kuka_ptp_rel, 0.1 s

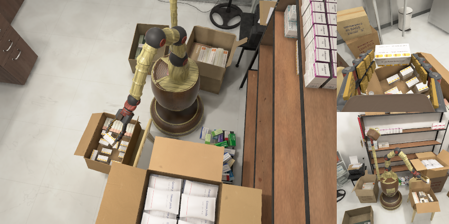R joints 120 2 39 107 -1 -28 1, -307 -592 859, -42 -75 -50, -87 49 0, 80. Torso joints 33. Base. Camera 212 -1007 2323, -12 39 -91, 98 18 -5

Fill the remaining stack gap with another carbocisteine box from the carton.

PTP_REL {A1 0.08, A2 -1.04, A3 -0.64, A4 0.44, A5 -0.23, A6 1.26, A7 0.18}
GRIP(77.0)
